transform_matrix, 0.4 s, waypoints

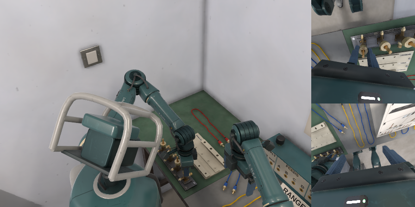R 413 -51 268, 0 0 -100, 0 -100 0, 110. L 342 183 76, 0 0 -100, 31 95 0, 25. Base. Camera -5 -517 1096, 26 73 -64, 92 -39 -8
right matrix: 1.000 0.000 0.000 0.413 0.000 -1.000 0.001 -0.051 0.000 -0.001 -1.000 0.268; gripper: 0.110
left matrix: -0.952 0.306 -0.004 0.342 0.306 0.952 -0.004 0.183 0.003 -0.005 -1.000 0.076; gripper: 0.025
base: 0.000 0.000 0.000

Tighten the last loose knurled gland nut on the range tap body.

right matrix: 1.000 0.000 0.000 0.413 0.000 -1.000 0.001 -0.051 0.000 -0.001 -1.000 0.267
left matrix: -0.346 0.938 0.000 0.341 0.938 0.346 -0.004 0.183 -0.003 -0.002 -1.000 0.076; gripper: 0.013
